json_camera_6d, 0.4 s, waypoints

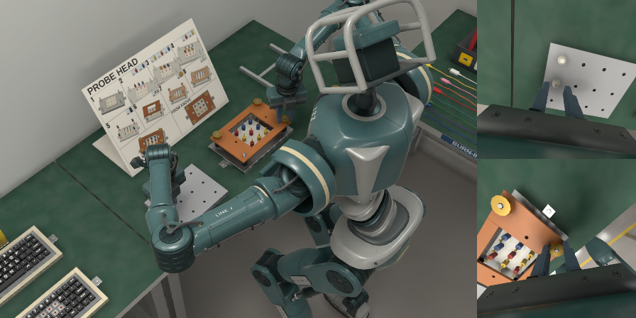R 141 -127 1742, 1 62 78, 97 -18 14, 25. L -194 124 1570, 1 63 78, 68 -58 46, 28. Base. Camera 1357, -1 -62 -78
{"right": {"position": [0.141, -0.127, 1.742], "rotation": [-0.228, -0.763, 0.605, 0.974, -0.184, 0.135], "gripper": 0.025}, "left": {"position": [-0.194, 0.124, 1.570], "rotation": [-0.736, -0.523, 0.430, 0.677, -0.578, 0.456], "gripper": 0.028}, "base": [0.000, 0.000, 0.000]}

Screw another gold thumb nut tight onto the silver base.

{"right": {"position": [0.141, -0.125, 1.740], "rotation": [0.568, -0.645, 0.511, 0.823, 0.444, -0.354], "gripper": 0.000}, "left": {"position": [-0.194, 0.124, 1.570], "rotation": [-0.736, -0.523, 0.430, 0.677, -0.578, 0.456], "gripper": 0.028}, "base": [0.000, 0.000, 0.000]}
